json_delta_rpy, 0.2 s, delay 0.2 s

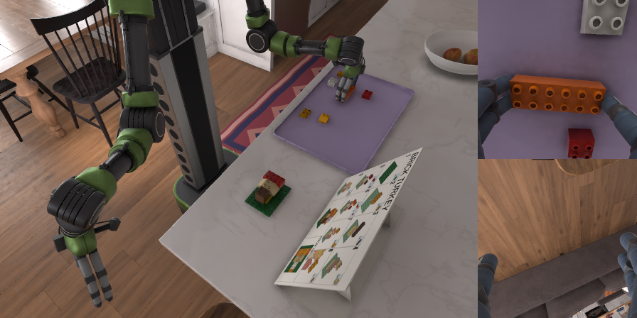R 387 -744 183, 27 -40 -88, 94 -6 32, 126, tips 0 -75 146, 12 74 147, -12 74 147. L 494 346 26, -1 0 -100, 1 100 0, 91, tips 0 54 145, 12 -54 147, -12 -54 147. Base. Camera 827 -681 872, -43 45 -78, 78 63 -7

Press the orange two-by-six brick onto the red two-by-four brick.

{"left": {"position": {"x": 0.3, "y": -2.0, "z": 10.6}, "rotation": {"roll": 0.1, "pitch": -0.2, "yaw": -0.5}, "grip": 0.59, "index": {"index_x": 0.0, "index_y": 1.0, "index_z": 0.0}, "middle": {"middle_x": 0.0, "middle_y": 1.0, "middle_z": 0.0}}}
